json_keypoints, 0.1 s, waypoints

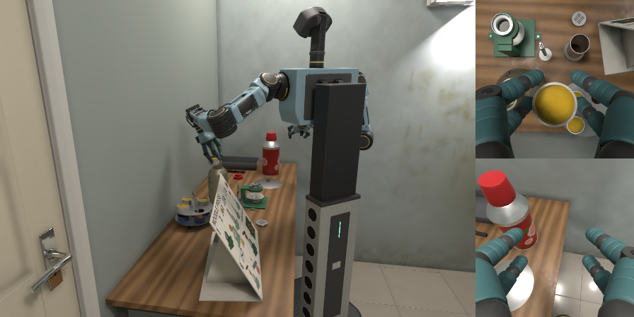R 412 -179 301, 74 -34 -58, -42 -91 0, 67, tips 19 -42 131, 19 42 131, -19 42 131, -19 -42 131. L 234 399 281, -25 -35 -91, -81 59 0, 28, tips 19 24 129, 19 -20 129, -19 -32 131, -19 32 131. Base. Camera -1090 916 684, 87 -41 -28, -43 -90 -1
{"right": {"points": [323.3, -138.1, 370.1, 430.6, -139.4, 301.1, 394.2, -218.6, 301.0], "thumb": [18.8, -41.5, 130.6], "index": [18.6, 41.9, 131.0], "middle": [-18.6, 42.1, 131.0], "ring": [-18.6, -42.1, 131.1]}, "left": {"points": [263.7, 440.7, 389.9, 214.9, 413.3, 281.1, 253.6, 385.2, 281.3], "thumb": [18.6, 24.4, 129.3], "index": [18.6, -19.6, 129.0], "middle": [-18.6, -31.8, 130.8], "ring": [-18.6, 31.9, 131.0]}, "base": [0.0, 0.0, 0.000]}

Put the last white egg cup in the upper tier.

{"right": {"points": [323.5, -139.0, 369.7, 430.9, -140.1, 300.8, 394.9, -219.1, 300.6], "thumb": [18.8, -41.7, 130.6], "index": [18.6, 41.6, 130.9], "ring": [-18.6, -42.9, 131.0]}, "left": {"points": [251.1, 451.1, 372.3, 199.1, 432.1, 263.2, 232.6, 398.4, 263.5], "thumb": [18.6, 24.2, 129.2], "index": [18.6, -18.8, 128.3], "middle": [-18.6, -19.5, 128.3], "ring": [-18.6, 19.5, 128.4]}, "base": [0.1, -0.3, -0.001]}
